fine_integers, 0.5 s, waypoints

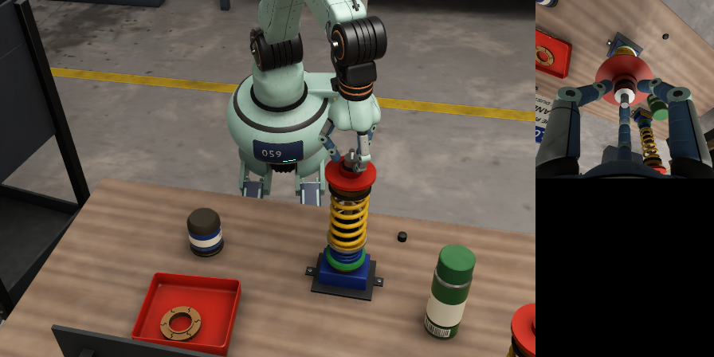R 487 186 359, -1 0 -100, 15 99 0, 41, tips 0 -28 147, 25 15 146, -25 14 146. Base. Camera 1410 129 1097, -75 -9 -65, -8 100 -4
48728,18587,35872,-2304,-31245,-1,4119,0,-2840,14676,2475,1469,14610,-2493,1401,14631,0,0,0

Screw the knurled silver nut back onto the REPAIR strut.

48722,18587,35878,14044,-28016,-101,3897,0,-2640,14676,2376,1369,14610,-2293,1301,14631,3,-4,-1
